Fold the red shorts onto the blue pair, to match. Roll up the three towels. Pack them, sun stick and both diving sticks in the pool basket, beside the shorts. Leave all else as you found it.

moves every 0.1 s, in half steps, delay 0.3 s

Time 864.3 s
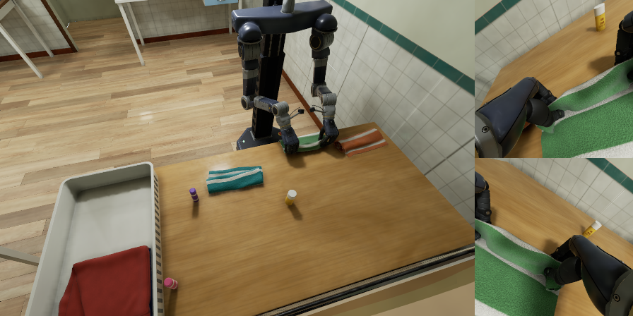C553 R572728433520598491527486405007t519531625i523555627m503551628r487548622l472549609e515715521 L614728445487598482474514596006t521470626i521447627m503451627r488454620l472451609e628714549

hold
hold
hold
hold
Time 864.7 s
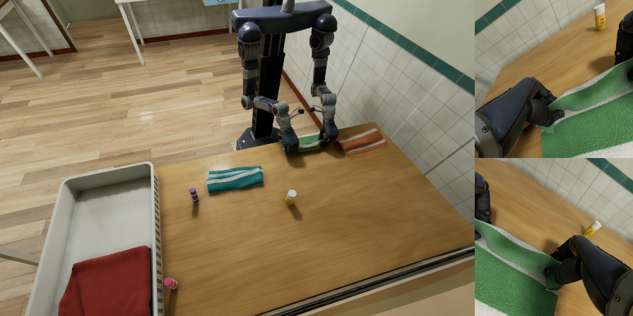C553 R572728433520598491527486405007t519531625i523555627m503551628r487548622l472549609e515715521 L614728445487598482474514596006t521470626i521447627m503451627r488454620l472451609e628714549

hold
hold
hold
hold
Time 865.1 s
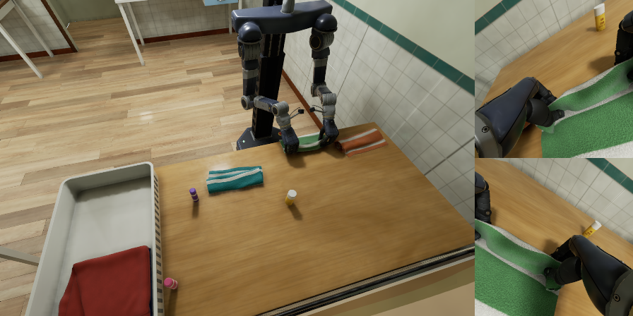C553 R572728433520598491527486405007t519531625i523555627m503551628r487548622l472549609e515715521 L614728445487598482474514596006t521470626i521447627m503451627r488454620l472451609e628714549

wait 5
R500502500
R501504494 L499500496502498500500
R501504487502498500500 L500500492502496502500e517494484
R501504484 L501500487502496502500e517492482
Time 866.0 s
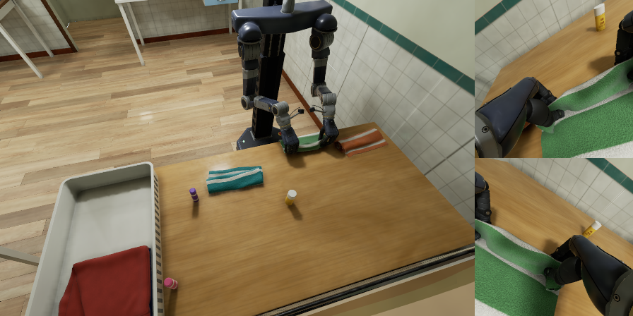C553 R572728433520598491527486405007t519531625i523555627m503551628r487548622l472549609e515715521 L614728445487598482474514596006t521470626i521447627m503451627r488454620l472451609e628714549

R501504484502498502500 L501500487
R501504485502498502500 L499502488502498502500
R501504485502498502500 L500502490502496502500
R501504485502496502500 L500500490504496501500
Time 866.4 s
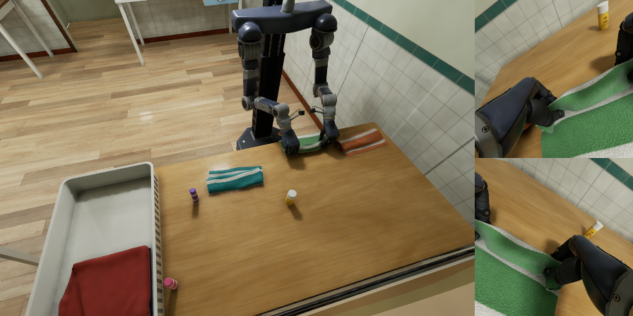C553 R573728430520598494528488405007t519531625i523555627m503551628r487548622l472549609e516714517 L614728442487598484472512595006t520470626i521447626m503451626r488454620l472451609e630713546

R501504485 L499502488
R501506485502498500500 L501502487502496500500
R501504485502498500500 L502500489502496500500
R500504492 L501500494
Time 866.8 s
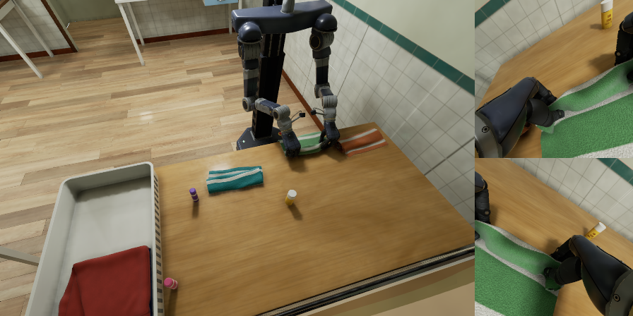C553 R573728426519598496530490405007t520531625i523555627m503551628r487548622l472549609e517713513 L614729440486598486470510595006t520470626i521447626m503451626r488454620l472451609e632711542

hold
hold
R499504504502500502500t499534486i496477490m502488493l500501500 L498502502502500502500t499463485m502511494r500501500l500500501
R497506505503498503500t498522493i498489496m501498497r499508501l497508502 L497504505t497476492i499510496m501500498r499491502l497492503
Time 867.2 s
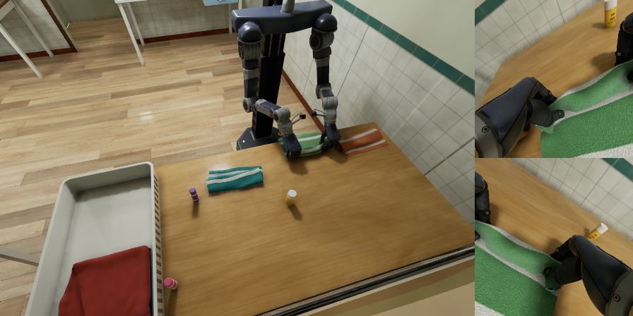C553 R573729424520598497531491405007t520531625i523555627m503551627r487548622l472549609e517713511 L614729438487598486468509594006t520470626i521447626m503451626r488454620l472451609e633711540

R499506504503498503500t496498499i499512500m500519500r499524502l496522503 L499504504502500502500t496501498i500487500m500481501r497475504l497477503
R499506504t495480499i499524499m501528499r499530500l500533500 L499502504t495519499i500471499m501467500r498467502l499468500
Rt495475499i498527498m502527499r500528499l503527498 Lt495524499i500469499m502470499r500473500
Rt496474499i498521497m503514498r501515498l503516497 Lt497523499i500478498m502483498r502486498l502487498
Rt497482498i499509499m502508499r501508499l502507498 Lt499508499i500493498m502494498r502492498l502492498
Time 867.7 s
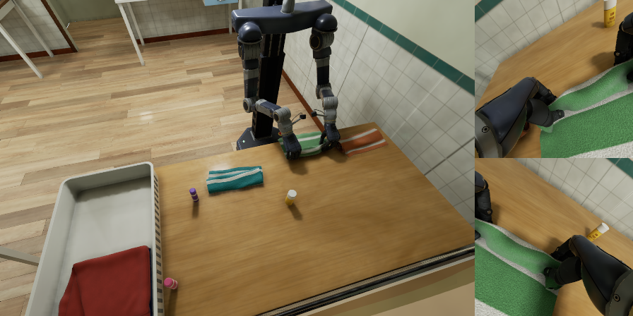C553 R573729425518598499532493405016t519531625i522562627m502562627r486564624l469564612e517712510 L614729438485598488468507595016t519470625i521439627m502439627r486438624l469435612e633711540

Ri500501499 Lt500501500i500501500l502495499
Rt500502501i501499501 Lt500498500i500502500m500499500
Rt501507501
Lt500499500
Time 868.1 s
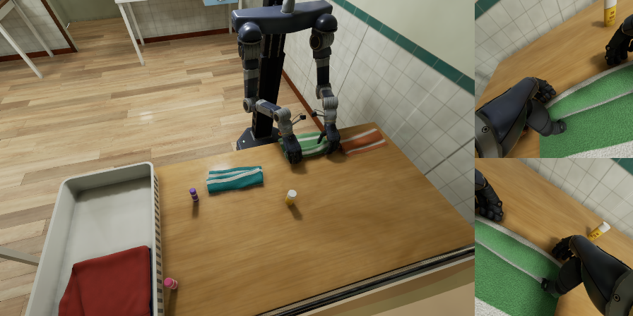C553 R573730425518598499532494405068t514502623i520586625m504584625r487585622l472587609e517712511 L614729438485598488468507595064t515494624i521413625m504415625r488416622l472414610e633711540

Rt501504500
hold
R498496502 L500496502
hold
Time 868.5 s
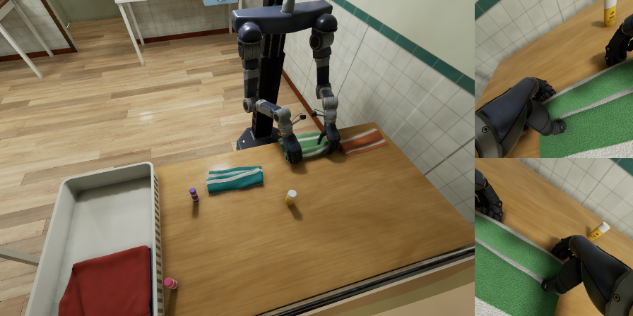C553 R573730425518598499532493405063t514508624i521585626m504585626r487586622l473588609e517712511 L614729439485598488468507595062t515492624i521415625m504415625r488414622l473412609e632711540

R500496502 L500496500
R500496500 L498496500
R500494500 L498494502
R498490502 L500490502
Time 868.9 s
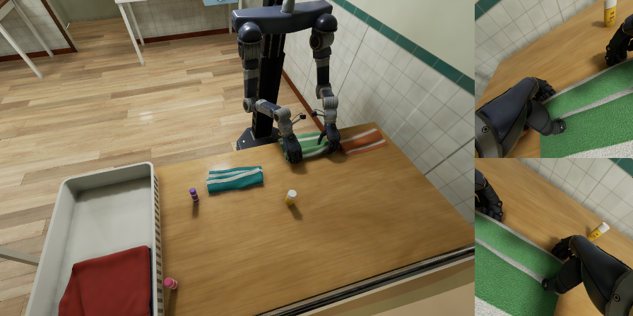C553 R573729425518598499532493405062t515508624i521585626m504585626r487586622l473588609e517712511 L614729439485598488468507595062t515492624i521415625m504415625r488414622l473412609e633711540

R498486502 L500484502
R498480502 L498478502
R500474502 L498474502
R500468502 L500470502
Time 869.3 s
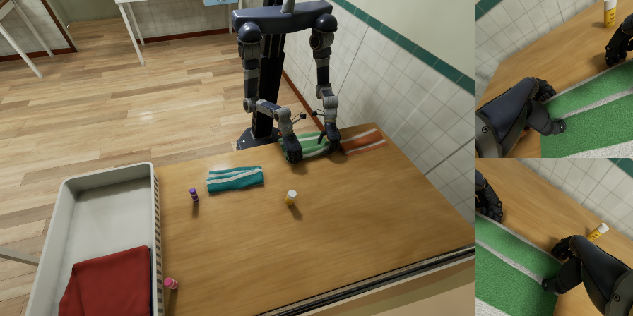C553 R573727425518598499532493405062t515508624i521585626m504585626r487586622l473588609e518712510 L614727438485598488468507595062t515492624i521415625m504415625r488414622l473412609e633710539

R500464502 L500466502
R498466502 L498464500
R498468502 L498468500
R500480500 L498480502
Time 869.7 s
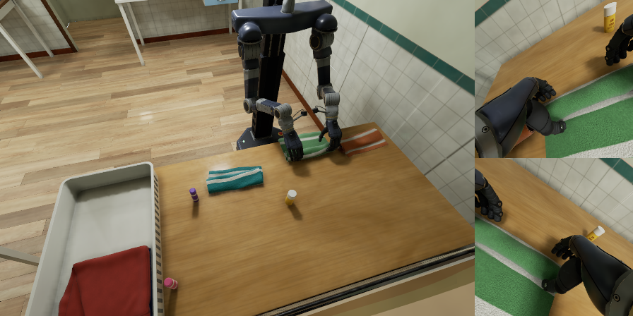C553 R573722425518598499532493405062t515508624i521585626m504585626r487586622l473588609e518711507 L614721439485598488468507595062t515492624i521415625m504415625r488414622l473412609e634709536

hold
L500500502
hold
R497498507 L499500506
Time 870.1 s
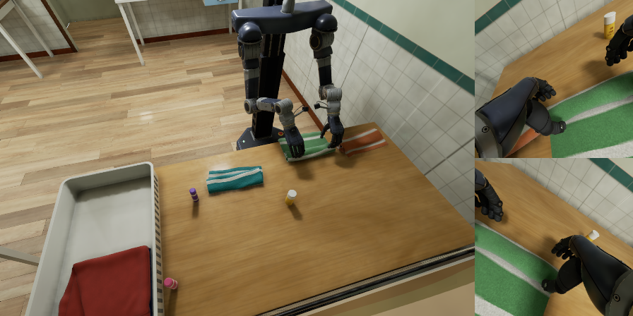C553 R573716425518598499532493405062t515508624i521585626m504585626r487586622l473588609e519710505 L614716439485598488468507595062t515492624i521415625m504415625r488414622l473412609e635708534

R490500531495502497500 L495500526496502499500
R483502555489504496500 L489502545491504496500
R483502563487506497500 L488502556489506496500
R485502561489506496500 L488504556489506496500
R485506554489504496500 L488508550489504496500
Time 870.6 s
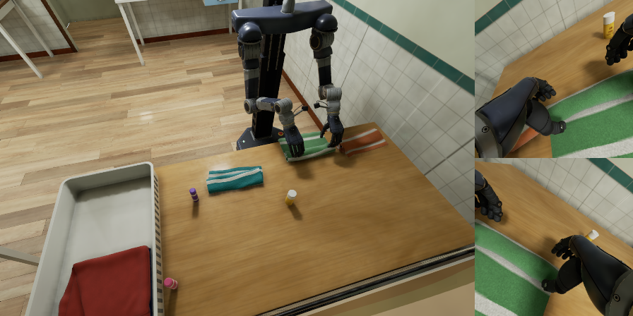C553 R572717429519598497531491405062t515508624i521585626m504585626r487586622l473588609e517713512 L613717442486598486469509595062t515492624i521415625m504415625r488414622l473412609e633711540

R486510550489504496500 L489510545489504496500
R486510548489502496500 L489510543489502496500
R486510548489500496500 L487510544489500496500
R487514546489500496500 L487514546487500497500
